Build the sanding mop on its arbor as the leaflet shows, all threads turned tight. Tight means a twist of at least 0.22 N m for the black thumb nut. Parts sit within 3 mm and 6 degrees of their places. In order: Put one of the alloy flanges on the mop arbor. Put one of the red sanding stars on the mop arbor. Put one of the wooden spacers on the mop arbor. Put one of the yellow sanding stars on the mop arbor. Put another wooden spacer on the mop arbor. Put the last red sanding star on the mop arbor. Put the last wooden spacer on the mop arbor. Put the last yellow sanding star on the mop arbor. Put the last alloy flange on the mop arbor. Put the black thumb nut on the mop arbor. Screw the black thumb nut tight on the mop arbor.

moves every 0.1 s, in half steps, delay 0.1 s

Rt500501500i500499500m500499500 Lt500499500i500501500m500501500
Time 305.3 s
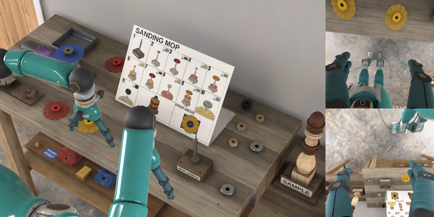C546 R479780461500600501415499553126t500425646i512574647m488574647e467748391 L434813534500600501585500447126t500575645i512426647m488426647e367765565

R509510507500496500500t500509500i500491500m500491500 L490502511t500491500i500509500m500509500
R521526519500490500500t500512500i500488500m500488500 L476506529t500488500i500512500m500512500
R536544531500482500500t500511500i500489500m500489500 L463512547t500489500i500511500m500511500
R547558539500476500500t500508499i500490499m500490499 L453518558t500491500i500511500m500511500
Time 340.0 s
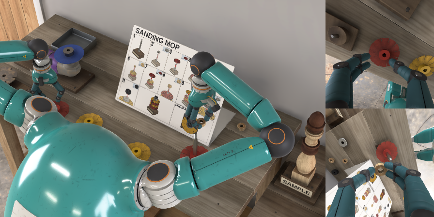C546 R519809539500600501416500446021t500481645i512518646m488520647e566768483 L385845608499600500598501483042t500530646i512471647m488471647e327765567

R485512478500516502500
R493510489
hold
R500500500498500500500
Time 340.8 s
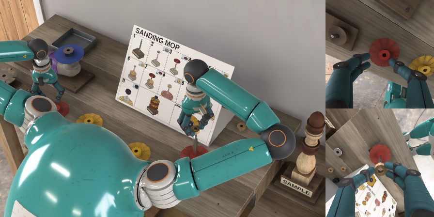C546 R515811534499600500409499457021t500481645i512518646m488520647e567768481 L385845608499600500598501483042t500530646i512471647m488471647e327765567

R502528500
R500532500
R500532500
R500532500
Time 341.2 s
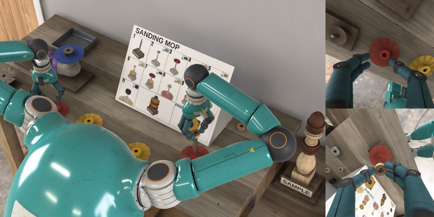C546 R516816534499600500411499454021t500481645i512518646m488520647e567770481 L385845608499600500598501483042t500530646i512471647m488471647e327765567

R500534500
R500536500
R500544500e502510498
R500552500e502514500
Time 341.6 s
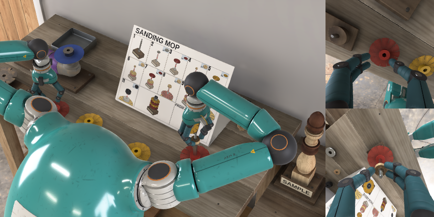C546 R516823534499600500411499454021t500481645i512518646m488520647e568774481 L385845608499600500598501483042t500530646i512471647m488471647e327765567

R502552500e504522501
R502548500
R500536500
R500524500500500498500
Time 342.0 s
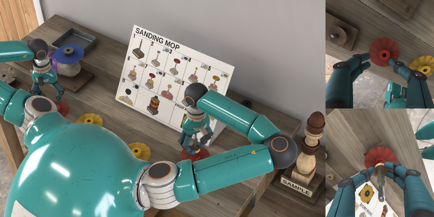C546 R516834533499600500411499454021t500481645i512518646m488520647e569778481 L385845608499600500598501483042t500530646i512471647m488471647e327765567

R500512500
hold
hold
hold
Rt500506498i500495499m500495499
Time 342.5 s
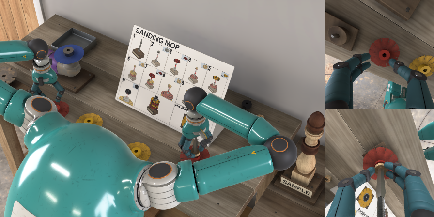C546 R515838533500600500411500454021t500481645i512518646m488520647e569780481 L385845608499600500598501483042t500530646i512471647m488471647e327765567

R502498500t500499500i500499500m500499500
Rt500498500i500501500m500501500
R500496500t500497500i500503500m500503500
R500494500t500497500i500504500m500504500
R500492502t500493500i500509499m500508499
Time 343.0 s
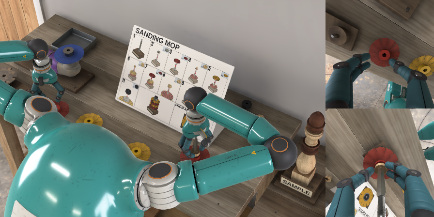C546 R516837533500600500411500454026t500479645i512520647m488523647e569779481 L385845608499600500598501483042t500530646i512471647m488471647e327765567

R499480508t500493501i500508500m500506500
R492470517t500494500
R469482534
R443502546500502500500t500498500
